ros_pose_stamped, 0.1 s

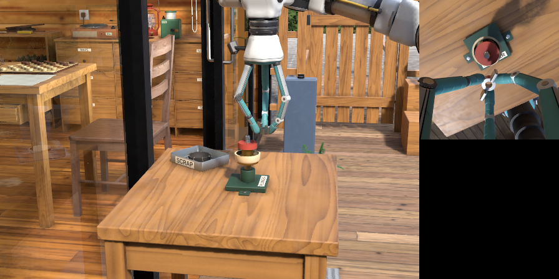R 436 8 960, 0 0 -100, -82 -57 0, 15, tips 0 -14 199, 11 7 199, -12 8 199. Camera 224 1270 1296, 25 -93 -27, -97 -25 -2
pose: {position: {x: 0.4363, y: 0.0081, z: 0.9601}, orientation: {x: -0.887, y: 0.462, z: 0.002, w: 0.000}}
gripper: {position: 0.0153}
thumb: {thumb_x: 0.0000, thumb_y: -0.0142, thumb_z: 0.1989}
index: {index_x: 0.0112, index_y: 0.0071, index_z: 0.1990}
middle: {middle_x: -0.0122, middle_y: 0.0081, middle_z: 0.1993}

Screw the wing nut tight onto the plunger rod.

pose: {position: {x: 0.4690, y: -0.0034, z: 0.9581}, orientation: {x: -0.891, y: 0.455, z: 0.003, w: 0.000}}
gripper: {position: 0.0008}
thumb: {thumb_x: 0.0000, thumb_y: -0.0052, thumb_z: 0.1959}
index: {index_x: 0.0002, index_y: 0.0011, index_z: 0.1951}
middle: {middle_x: -0.0002, middle_y: -0.0009, middle_z: 0.1943}
